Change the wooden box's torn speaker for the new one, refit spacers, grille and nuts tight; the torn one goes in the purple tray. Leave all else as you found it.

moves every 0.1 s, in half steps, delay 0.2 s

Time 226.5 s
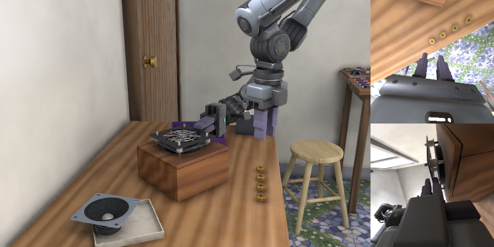C520 R508594501446500416500600500008e593537590 L547584462500600500577500564026e564481398

R500502500
hold
hold
hold
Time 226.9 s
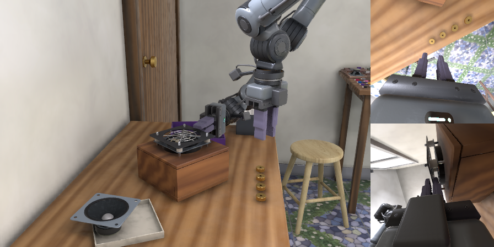C520 R508594501446500416500600500002e593537590 L547584462500600500577500564026e564481398

hold
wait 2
R500490500
R500482500
R500476500
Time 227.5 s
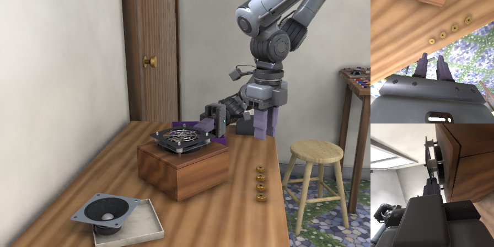C520 R508593501446500416500600500001e593537591 L547584462500600500577500564026e564481398

R500472502 L496500500
R500458506e493490544 L482500505
R501444516e493486562 L463500509
R503438542498504500500e506488581 L432500519
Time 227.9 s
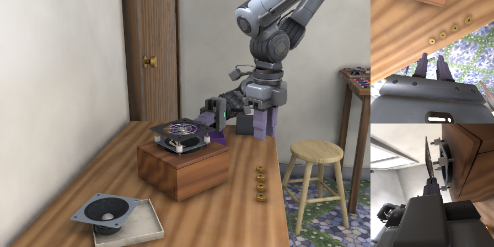C520 R508586501446500416500600500001e593536598 L546584462500600500577500564026e564482399

R505440569498512500500e521490594 L410500523
R506448583500522502500e537494587 L398500526
R503452585500530502500e549498572 L394500526
R505458585498532500500e552500560 L394500524
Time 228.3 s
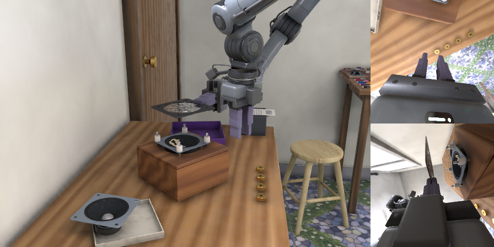C520 R509574515438501421500600501001e597534618 L527584467500600500577500564026e555485406

R503460587498532502500e550500552 L394500526
R503458589498534502500e549498546 L396504526
R505458587498534502500 L404510523
R505460587500534502500 L437520515
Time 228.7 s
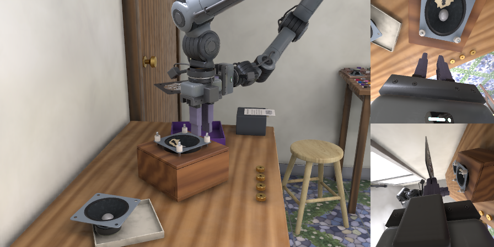C520 R510564534420500440500600500001e608533630 L504585472500600500577500564026e543488418

R505460587500534500500 L471528506
R507460587498534500500e538492527 L492522499
R507460589500534502500e532492525
R505458589500534502500
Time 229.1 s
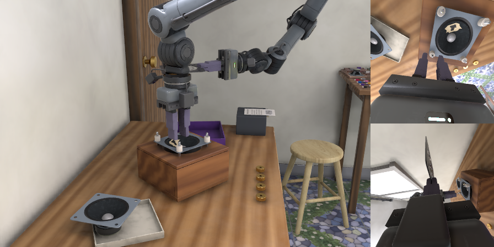C520 R511555554407500463501600500001e618532637 L495589475500600500577500564026e539490425

R507458587500532502500
R509460587500528502500
R508462583500524500500e520484526
R505470561500514500500
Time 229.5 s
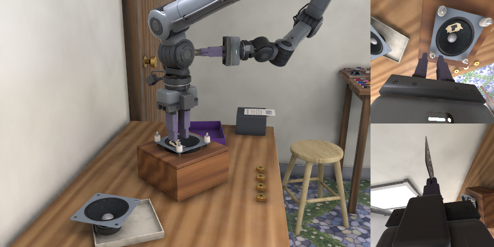C520 R513546574401500486500600500001e626531642 L495589474500600500577500564026e539490425

R503480536500506502500
R501492516
R500498504
hold
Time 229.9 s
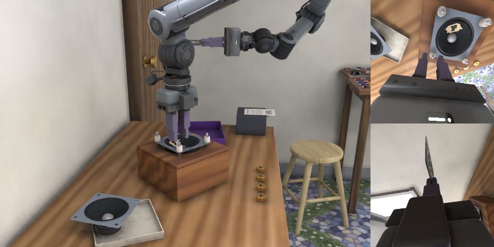C520 R514542584400500493500600500001e628528646 L495589475500600500577500564026e539490425

hold
L502508500
L504516500
L502522500
L500526500
